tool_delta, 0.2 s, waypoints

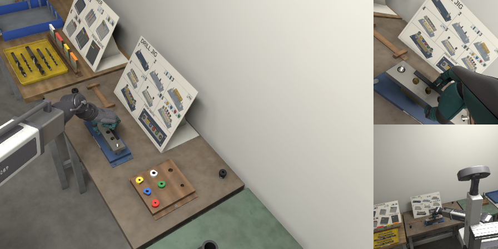R -231 1027 926, -1 100 0, 82 1 57, 46, tips 15 16 122, 24 77 123, 5 77 124, -8 28 65, -17 31 56. Base. Camera 1093, 6 72 69, 100 -9 0

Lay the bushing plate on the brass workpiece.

R505499473500500496503t500498499i500502500m500503500r500500500l501500501
